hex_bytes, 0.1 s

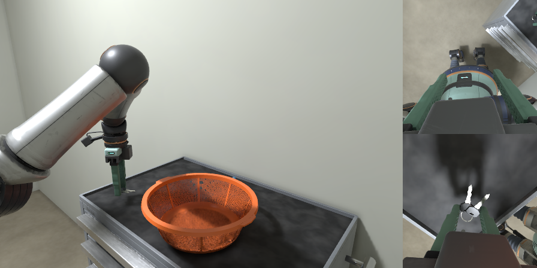R -244 382 727, 0 100 0, -5 0 -100, 34. L -549 52 613, 0 100 0, 100 0 5, 80. Camera 426, 0 28 96, 100 0 0

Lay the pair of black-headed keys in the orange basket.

81B80C7E17FF7FF82BFFF800800800800800800000
